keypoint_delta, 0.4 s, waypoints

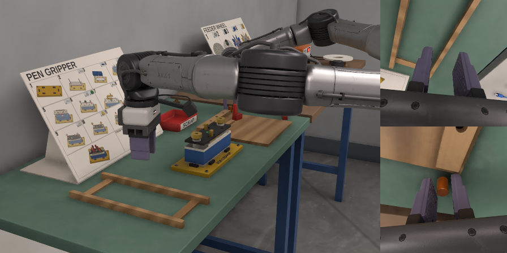R 141 492 1674, 0 100 0, -100 0 5, 23. L -101 379 962, 0 100 0, -22 0 -98, 31. Base. Camera 518, 0 32 95, 100 0 0

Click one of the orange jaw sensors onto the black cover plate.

R500498500484500501515500500 L500500500500500500500500500 B500500500
